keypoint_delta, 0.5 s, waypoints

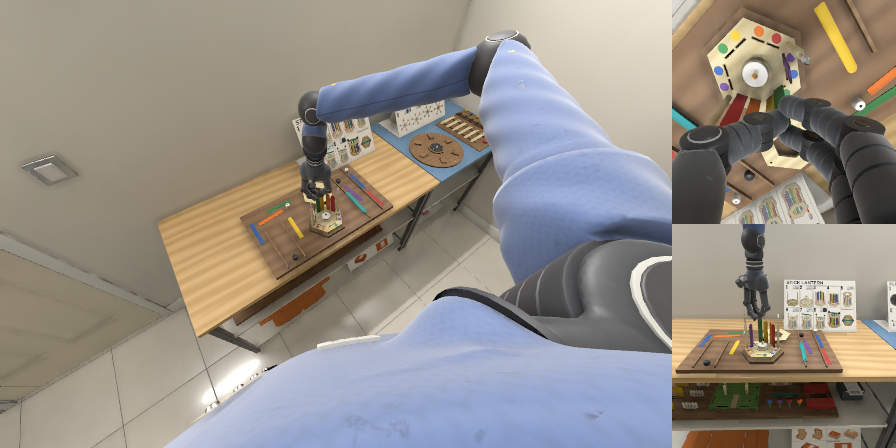R -79 706 630, -5 100 8, -99 -6 13, 0, tips 0 -7 175, 15 4 177, -15 6 177. Base. Head -20 55. Camera 886, 0 82 57, 100 0 0

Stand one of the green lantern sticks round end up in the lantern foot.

R499505501496500504496500503t500507497i500495497m500493496 B500500500 E501500
